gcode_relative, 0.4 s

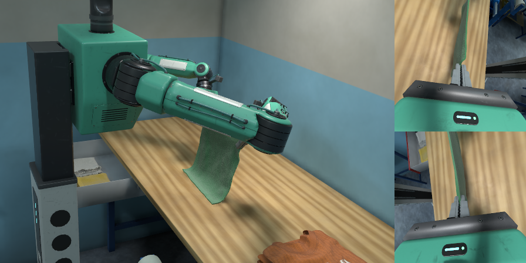R 535 -143 1033, -21 52 -82, 97 0 -25, 3. L 540 129 1049, -21 -62 -76, -97 2 26, 3. Base. Camera -367 -1408 1696, 46 81 -37, 88 -47 6

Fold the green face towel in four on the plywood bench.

T1 G91 G1 X27.9 Y-0.2 Z-25.9 A-0.3 B2.3 C0.1 S0.0
T2 G91 G1 X28.7 Y-0.3 Z-26.3 A0.0 B1.8 C-0.1 S0.5
